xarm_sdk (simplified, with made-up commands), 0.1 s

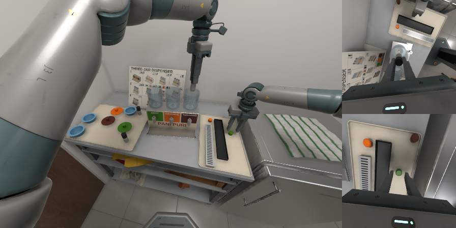R 599 -356 50, 0 0 -100, -16 -99 0, 41. L 671 -93 330, 1 0 -100, -96 -28 -1, 25. Base. Head 2 42. Camera 140 0 581, 74 3 -67, 4 -100 0
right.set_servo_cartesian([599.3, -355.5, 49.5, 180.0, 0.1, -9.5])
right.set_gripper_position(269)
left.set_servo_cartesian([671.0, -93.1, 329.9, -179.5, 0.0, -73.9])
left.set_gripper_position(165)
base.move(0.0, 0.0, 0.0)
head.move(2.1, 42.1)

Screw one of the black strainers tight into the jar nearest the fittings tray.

right.set_servo_cartesian([599.3, -355.4, 49.6, 179.9, 0.1, -9.5])
left.set_servo_cartesian([671.3, -91.4, 304.0, -179.6, 0.0, -73.9])
left.set_gripper_position(122)
base.move(0.0, 0.1, 0.0)
